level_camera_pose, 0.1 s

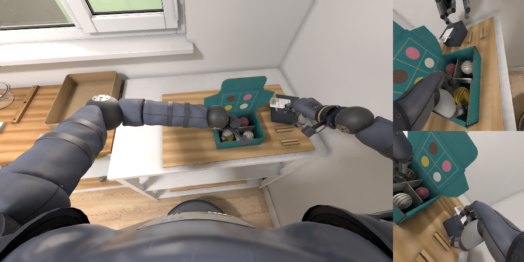R 379 504 364, 10 97 22, -36 -18 92, 31, tips 15 15 124, 15 79 125, 6 43 74, -10 40 66, -22 39 60. L 137 578 323, -5 100 -5, -73 -7 -68, 24, tips 16 -20 124, 15 -75 125, 6 -43 68, -10 -41 61, -22 -40 55. Base. Camera 638, 0 86 51, 100 0 0
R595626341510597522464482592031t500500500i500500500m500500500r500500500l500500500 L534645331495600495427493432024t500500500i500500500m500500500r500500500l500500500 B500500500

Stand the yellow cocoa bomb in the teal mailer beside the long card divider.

L534647331495600496427493432009t500496499i501505500
